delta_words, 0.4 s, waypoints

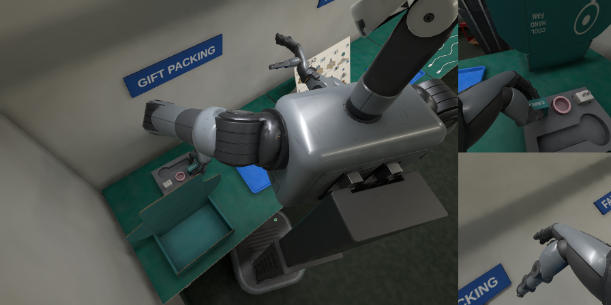R 189 596 781, -96 7 28, 22 -42 88, 96, tips 17 -13 122, 29 106 123, 6 107 125, -18 107 121. L -140 992 494, -48 86 -18, -61 -18 77, 21, tips 16 -27 124, 25 -64 125, 6 -66 124, -14 -43 56. Base. Camera 1838, 2 87 50, 100 -2 0

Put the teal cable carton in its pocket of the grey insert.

R right 0 L left 2 down 8 away 2 tipnear 6 tipright 1 close 15t502486496i499508497m500506498r500500500
